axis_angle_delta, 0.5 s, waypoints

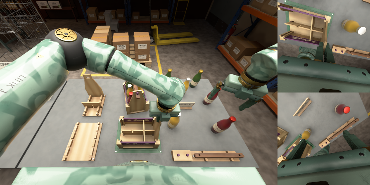R 360 -377 309, -1 0 -100, -48 -88 0, 110. L 313 -97 233, 0 1 -100, 0 -100 -1, 5. Base. Head 0 52. Camera 107 0 693, 62 0 -78, 0 -100 0

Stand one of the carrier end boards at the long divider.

right position: 0.0 0.0 0.1
left position: 0.0 0.0 -0.3; gripper: 2.0
base: 0.0 0.0 0.0
